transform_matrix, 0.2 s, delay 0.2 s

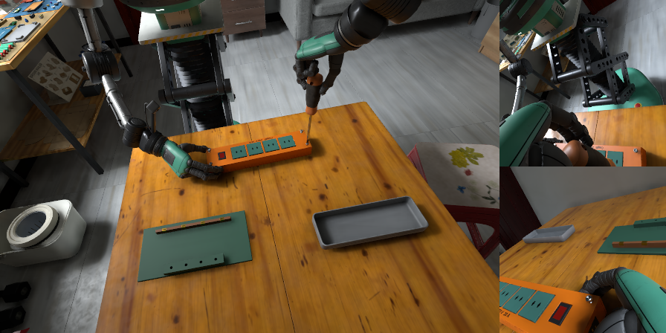R 468 48 704, -20 81 -55, 97 24 0, 68, tips 15 7 124, 23 90 125, 7 89 125, -10 43 56, -22 42 51. L 479 320 902, -1 -6 -100, 80 60 -4, 24, tips 14 -27 124, 23 -65 125, 6 -67 126, -10 -43 56, -21 -38 54. Base. Camera 961 143 1237, -64 0 -77, 13 99 -10
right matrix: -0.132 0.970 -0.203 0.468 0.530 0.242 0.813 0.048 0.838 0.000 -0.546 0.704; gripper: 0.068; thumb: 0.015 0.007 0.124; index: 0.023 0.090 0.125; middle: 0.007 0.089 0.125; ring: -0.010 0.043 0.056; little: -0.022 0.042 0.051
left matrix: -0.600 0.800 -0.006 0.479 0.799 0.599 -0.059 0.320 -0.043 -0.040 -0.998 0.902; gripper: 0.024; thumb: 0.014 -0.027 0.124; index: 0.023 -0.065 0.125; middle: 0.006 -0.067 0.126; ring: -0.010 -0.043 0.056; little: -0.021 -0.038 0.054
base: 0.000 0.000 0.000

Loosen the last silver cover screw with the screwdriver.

right matrix: -0.132 0.970 -0.204 0.468 0.529 0.243 0.813 0.048 0.838 -0.001 -0.546 0.705; gripper: 0.053; thumb: 0.018 0.036 0.121; index: 0.023 0.074 0.125; middle: 0.006 0.072 0.122; ring: -0.010 0.042 0.056; little: -0.021 0.041 0.051
left matrix: -0.065 0.997 -0.038 0.482 0.997 0.064 -0.035 0.320 -0.033 -0.040 -0.999 0.903; gripper: 0.009; thumb: 0.017 -0.054 0.115; index: 0.022 -0.054 0.121; middle: 0.006 -0.052 0.120; ring: -0.011 -0.043 0.055; little: -0.020 -0.038 0.054
